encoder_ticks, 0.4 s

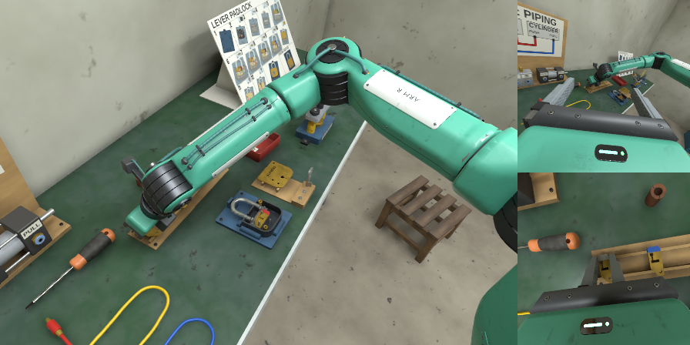R joints 93 43 -115 91 61 -58 -102, 717 -305 29, 45 -14 -88, -29 -96 1, 22. L joints 26 16 -7 133 -109 70 -6, 506 69 316, 42 -90 -7, -89 -43 15, 110. Torso joints 591. Base. Camera 410 115 675, 10 -71 -70, -98 -21 7
3105,2540,742,3086,2748,1386,885,22,2341,2229,1966,3560,807,2840,1983,110,591,0,0,2048

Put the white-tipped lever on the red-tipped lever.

3135,2565,760,3123,2784,1329,917,0,2341,2229,1965,3561,806,2841,1984,110,591,0,0,2048
